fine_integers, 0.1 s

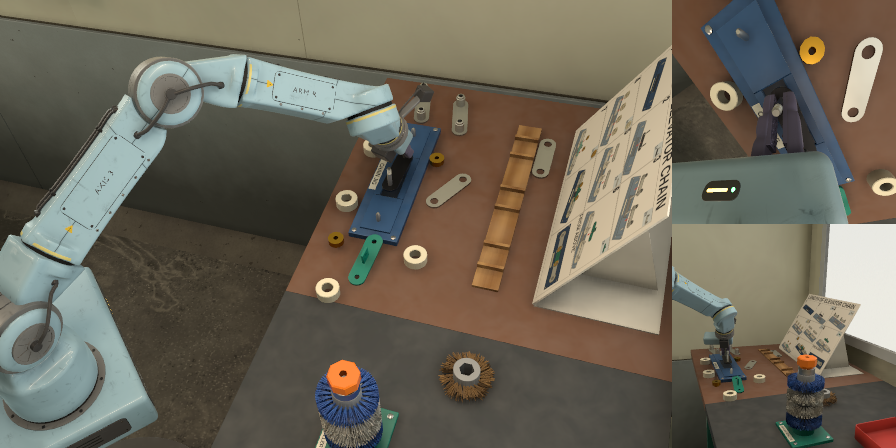R 778 60 55, 45 19 -87, 40 -92 1, 7. Base. Camera 245 -832 1056, 26 61 -75, 87 -49 -10
77829,5995,5524,-28845,-6096,-7520,721,0,0,0

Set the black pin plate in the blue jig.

77735,6804,4833,-28650,-6553,-7381,0,0,4,-1
